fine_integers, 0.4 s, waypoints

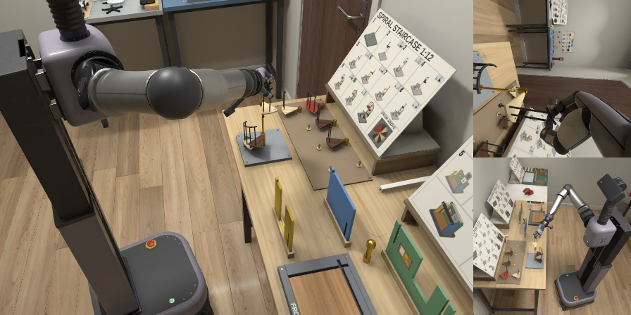R 503 -143 254, 69 -4 -73, 29 93 22, 0, tips 15 31 90, 16 42 91, 6 38 53, -8 37 47. Base. Camera 39 -964 856, 29 69 -67, 90 -43 -5
50286,-14319,25364,4533,23428,1272,0,1498,3104,9014,1639,4217,9129,582,3820,5283,-833,3668,4652,0,0,0

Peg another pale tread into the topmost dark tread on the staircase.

50330,-14582,23884,4536,23427,1279,0,1498,3304,8914,1639,3917,8929,582,3720,5383,-833,3568,4852,4,3,3
